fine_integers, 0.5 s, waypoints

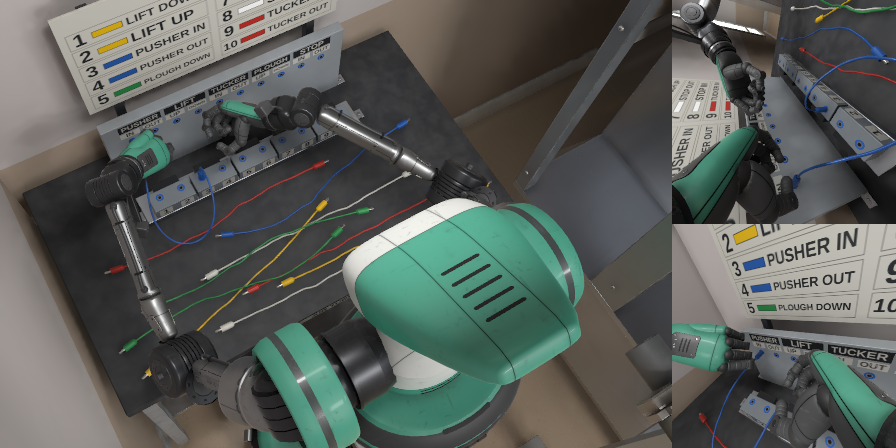R 579 91 186, -12 73 -67, 99 17 1, 9, tips 18 30 106, 18 64 108, 6 43 74, -10 41 66, -22 39 59. L 627 223 180, 67 8 -74, -6 100 5, 10, tips 17 -29 107, 17 -65 108, 6 -43 74, -10 -40 66, -22 -39 59. Base. Camera -141 326 1492, 31 -26 -91, -51 -86 7
57859,9120,18643,-15533,-18526,-7033,906,1762,2962,10608,1758,6412,10769,634,4325,7400,-1005,4061,6570,-2174,3873,5946,62675,22267,17953,-457,24001,877,993,1748,-2913,10674,1748,-6494,10776,633,-4319,7418,-1011,-4018,6607,-2163,-3921,5914,0,0,0

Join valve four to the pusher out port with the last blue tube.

54778,781,20194,-14079,-21298,-7447,932,1699,2910,10658,1757,6385,10818,626,4378,7361,-1013,4068,6579,-2150,3865,5943,58968,21642,21095,-2581,23915,1590,1011,1746,-2924,10673,1748,-6436,10781,567,-4334,7439,-1019,-3967,6567,-2110,-3939,5837,25,3,-4
